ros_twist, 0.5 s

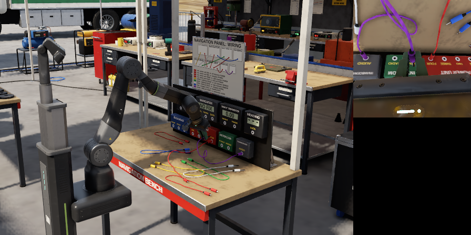R 624 -124 137, 49 9 -87, -18 98 0, 12. Base. Camera -794 -1802 878, 57 77 -28, 81 -59 0

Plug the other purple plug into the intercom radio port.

twist: {linear: {x: 0.105, y: -0.083, z: -0.109}, angular: {x: 0.00, y: 0.01, z: -0.31}}
gripper: {position: 0.000}
cmd_vel: {linear: {x: 0.000, y: 0.000}, angular: {z: 0.000}}
